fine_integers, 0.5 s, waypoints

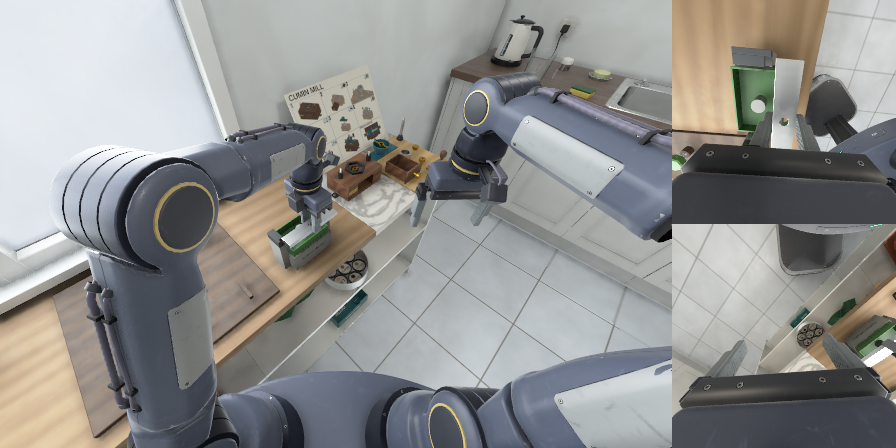R 386 -224 264, 0 0 -100, 0 100 0, 110. L 484 51 148, -1 1 -100, -72 -69 0, 32. Base. Camera 51 -3 641, 66 -2 -76, -2 -100 0
38558,-22438,26404,-22,-31405,-16,11000,48419,5057,14761,-28855,12328,137,3185,0,0,0

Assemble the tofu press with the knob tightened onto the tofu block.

38564,-22453,26394,-22,-31414,-6,11000,48528,5446,12506,-29196,11643,-7,19,0,-2,1
